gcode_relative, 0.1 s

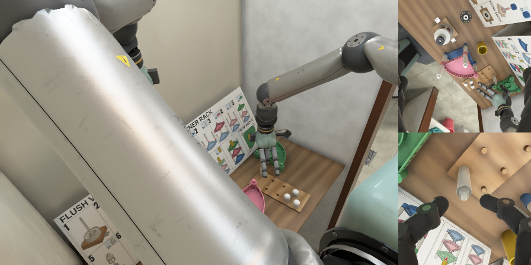R 611 -245 122, 0 1 -100, -88 48 1, 34, tips 0 -27 145, 23 102 129, 0 24 146, -23 102 129. L 599 173 536, -1 0 -100, 88 -47 -1, 126, tips 0 76 145, 23 -74 147, 0 -74 147, -23 -74 147. Base. Camera 80 309 916, 68 -36 -64, -55 -83 -12

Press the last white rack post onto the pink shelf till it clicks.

T1 G91 G1 X0.0 Y0.0 Z0.0 A0.0 B0.0 C0.0 S33.4
